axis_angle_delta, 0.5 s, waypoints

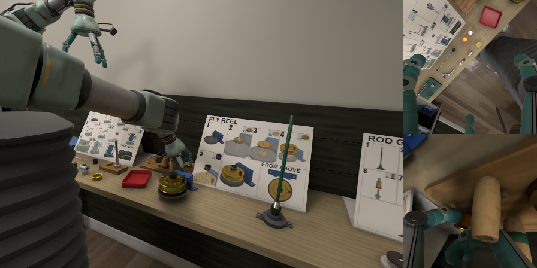R 650 3 24, 42 -25 -87, 63 77 8, 26, tips 0 -22 136, -18 -10 95, -19 9 150. L 373 258 457, 0 0 -100, 0 -100 0, 142, tips 0 82 147, 71 -41 147, -71 -41 147. Base. Camera 102 -532 378, 75 62 -24, 65 -76 5

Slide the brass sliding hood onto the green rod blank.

right position: 0.1 0.0 -0.1; rotation: 0.28 0.70 0.66 0.1; gripper: 2.4; thumb: 0.0 0.3 -0.3; index: 0.0 0.0 0.0; middle: 0.2 0.0 0.0
left position: 0.0 0.0 0.0
base: 0.0 0.0 0.0
